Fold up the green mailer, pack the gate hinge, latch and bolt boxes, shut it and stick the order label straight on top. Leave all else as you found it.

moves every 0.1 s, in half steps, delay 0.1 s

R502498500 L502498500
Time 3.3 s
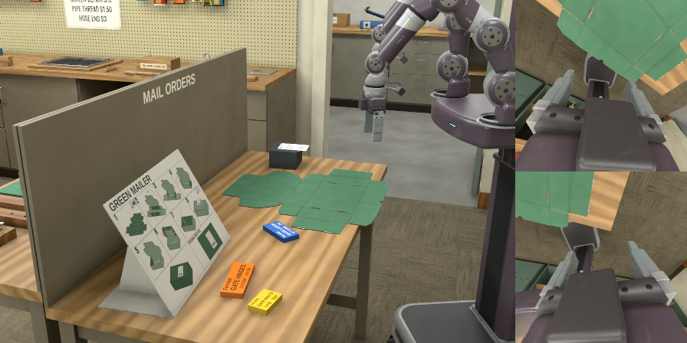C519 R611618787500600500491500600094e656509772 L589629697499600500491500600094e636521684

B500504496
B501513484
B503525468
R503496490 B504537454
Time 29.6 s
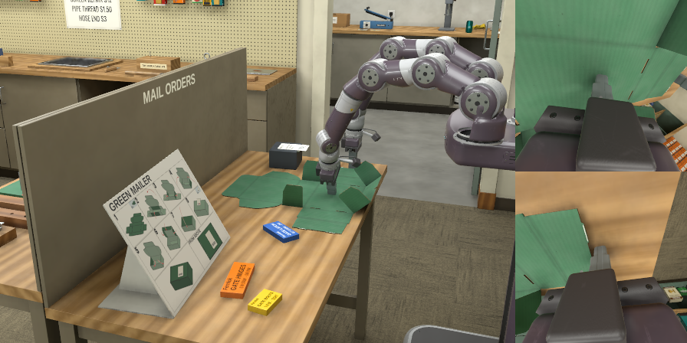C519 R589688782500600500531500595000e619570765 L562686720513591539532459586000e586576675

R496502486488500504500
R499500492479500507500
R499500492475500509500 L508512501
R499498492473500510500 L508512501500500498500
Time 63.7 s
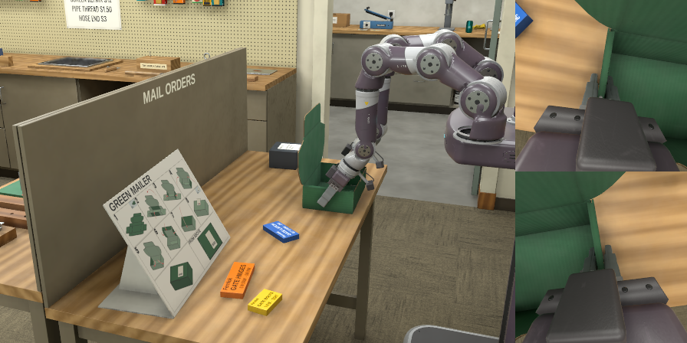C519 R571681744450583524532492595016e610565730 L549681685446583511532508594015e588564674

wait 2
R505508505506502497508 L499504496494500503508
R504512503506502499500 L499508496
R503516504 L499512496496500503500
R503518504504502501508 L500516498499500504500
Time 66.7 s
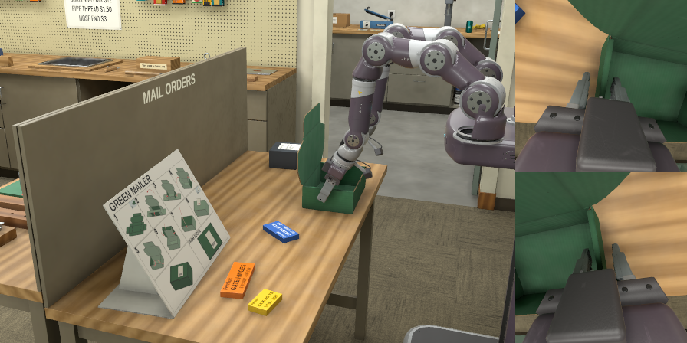C519 R572675744460591510531504595040e613555735 L550675685463591519534494594041e587555666

R503470492491498479500 L505470495489500479500
R506476503498500482500 L506476497492500483500
R509480507500502484500 L506478499492500485500
R510476499497502480500 L508472501492500483500
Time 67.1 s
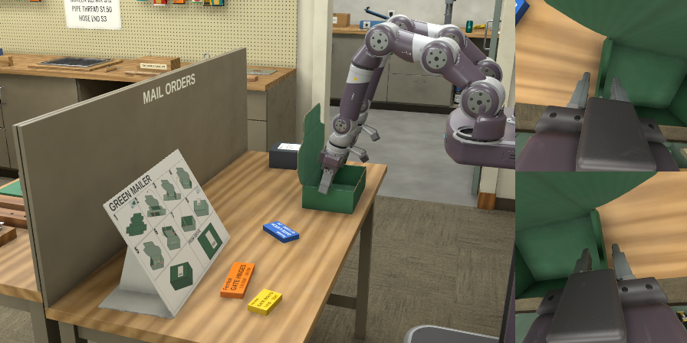C519 R573668743476597505532503595040e615549735 L551668684478597511533496594041e588548665

R511462492495500474500 L510462497487500478500
R517450492492498473500 L515448492487500476500
R526440495495500478500 L522438487489500479500
R524448495496500486500 L520448487494500487500
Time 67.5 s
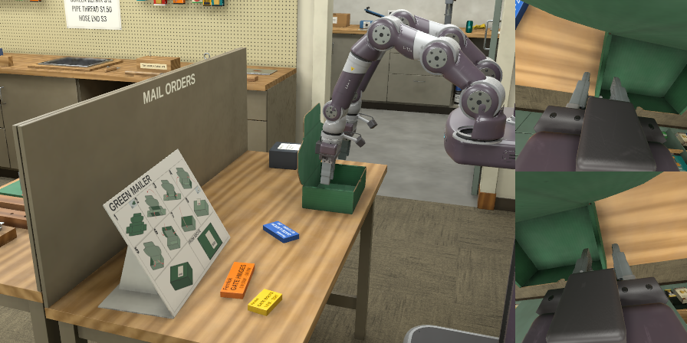C519 R575661743494600502532500595040e616544735 L553660684494600503532499595041e590543664

R514474496 L511474492497500494500
L504494497
hold
hold
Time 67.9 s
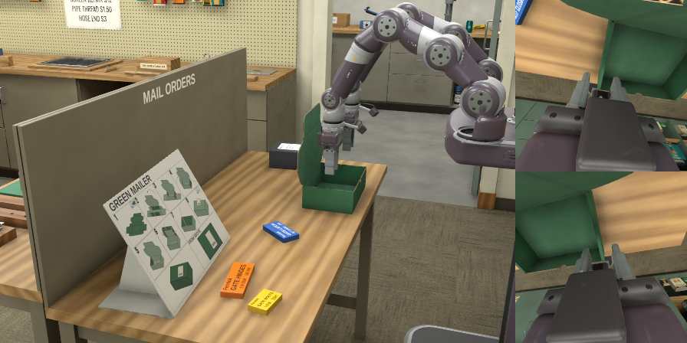C519 R578654742500600500532500595040e619540735 L556653682500600500532500595041e592539663

hold
hold
L506498499
hold
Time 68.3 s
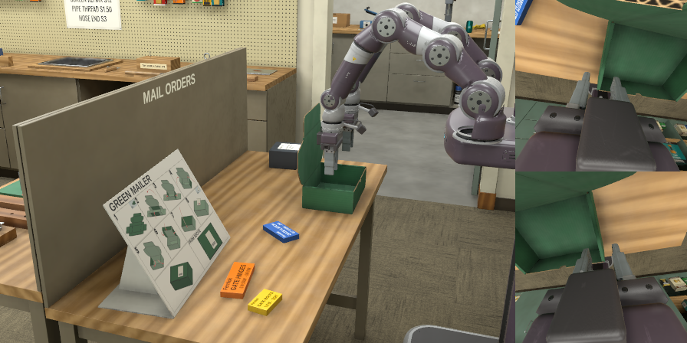C519 R578654742500600500532500595040e619540735 L556653682500600500532500595041e592539663

hold
R502498500
hold
R508498501 L501500492500498500537
R540498513500496500500 L499504466500486500500
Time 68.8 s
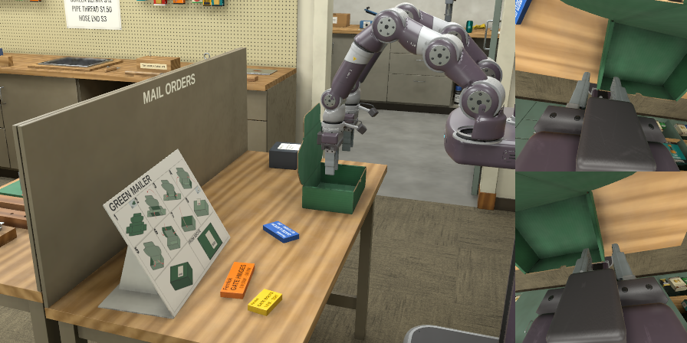C519 R578654742500600500532500595040e619540735 L556653682500600500532500595041e592539663

R572500525500492500500 L498508436500472500500
R587498531500490500500 L496508424500466500500
R591498532500490500500 L495508420500464500500
R589498533500490500500 L494510422498464502500
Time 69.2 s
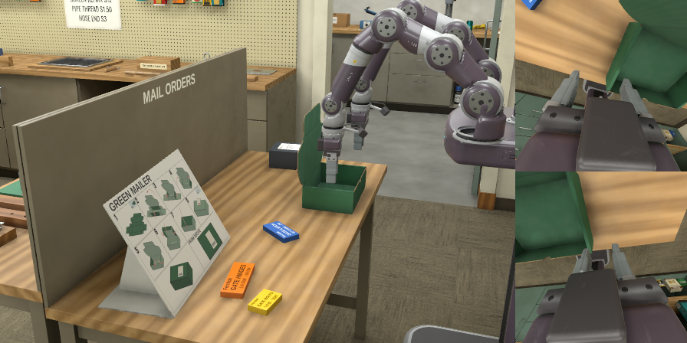C519 R591654747500600500527500596040e624535738 L555655670500600501515499599078e590538656

R589498531500490498500 L494510422498466500500
R589500531502488498500 L496510422500466500500
R583500529502490500500 L496510422500466500500
R551498517500494500500 L494510424498466500500
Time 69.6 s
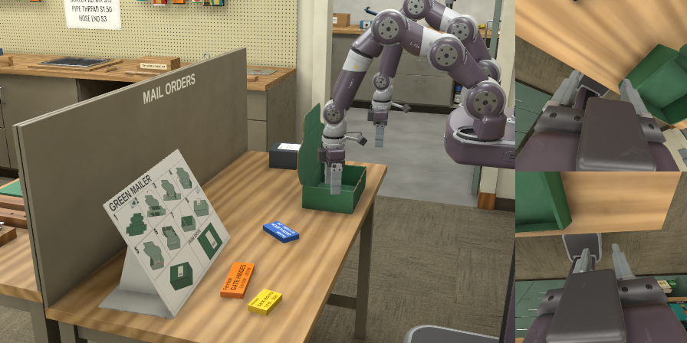C519 R610654755500600500519500598040e632531745 L553657653500600501488499599078e587539645

L494510422498466500500
L494512422498466500500
L494512422498466500500
L494510422498466500500
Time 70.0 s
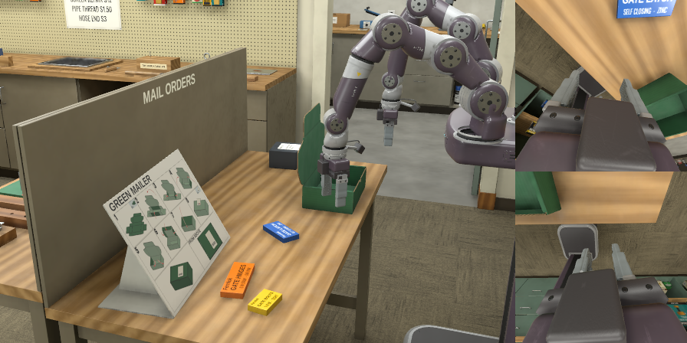C519 R616654757500600500517500599040e635530748 L552660636500600501462499593078e585541634

L496508422498466500500
L496508422498466500500
L494510422498464500500
L494510424498466500500
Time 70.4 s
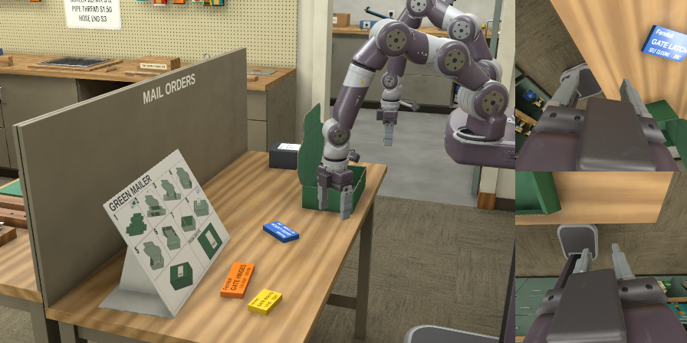C519 R616654757500600500517500599040e635530748 L550662618500600501439500579078e584544623

L494510424498466502500
L494510424500466502500
L494508424500466500500
L494508422498466500500
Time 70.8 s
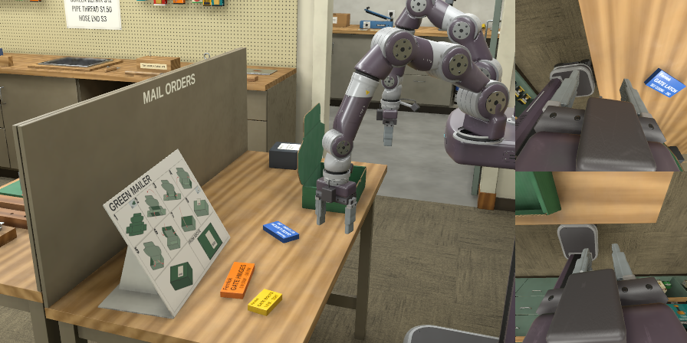C519 R616654757500600500517500599040e635530748 L549665601500600501420499560078e584548611

L494510422498466500500
L494510424498466500500
L494510424498466500500
L494508424498466500500
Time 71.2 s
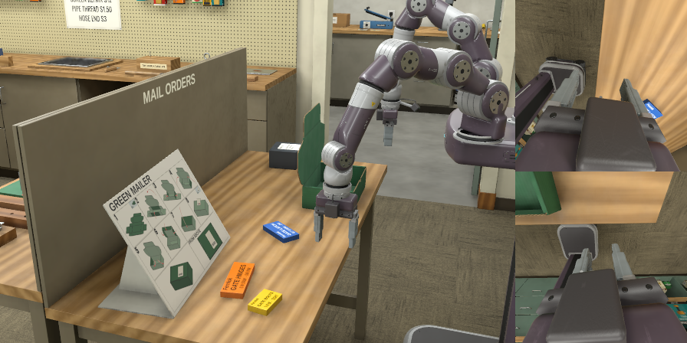C519 R616654757500600500517500599040e635530748 L547668583500600501407500537078e584554601

L494508422498464500500
L494510424498466500500
L495510430498468500500
L496504458498480502500
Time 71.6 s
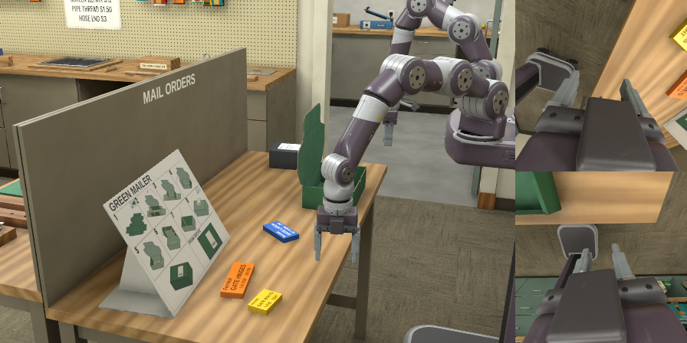C519 R616654757500600500517500599040e635530748 L546670566500600501401500511078e586562591

hold
R504500503
hold
hold
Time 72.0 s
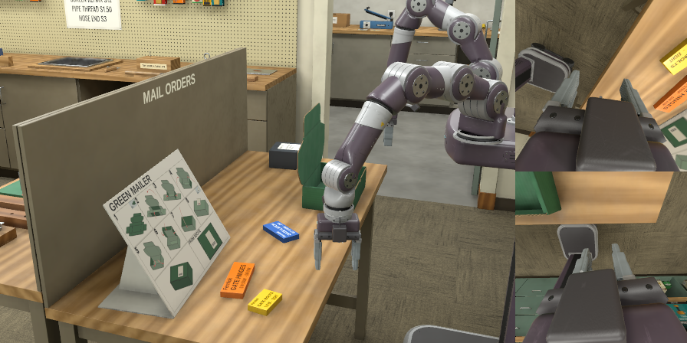C519 R616654757500600500517500599040e635530748 L545671560500600500400500502078e587565589

hold
R502498502
L500496502
R503500504
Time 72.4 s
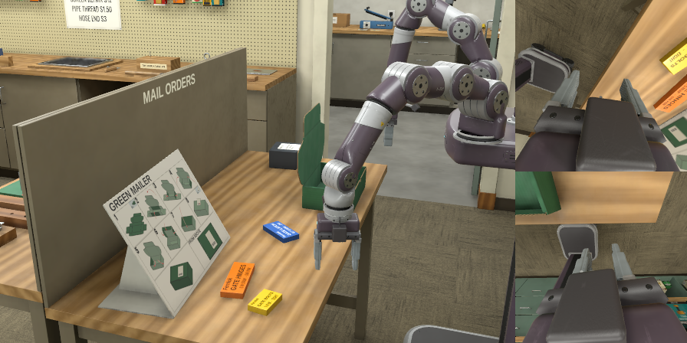C519 R617654757500600500517500599040e635530748 L545671560500600500400500502078e587565589

hold
hold
hold
B503502498
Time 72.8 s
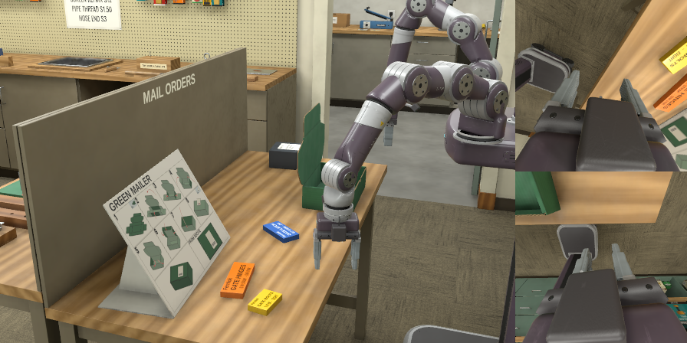C519 R617654757500600500517500599040e635530748 L545671561500600500400500502078e586565589

B511508493
B523517486
B534524479
B542530474
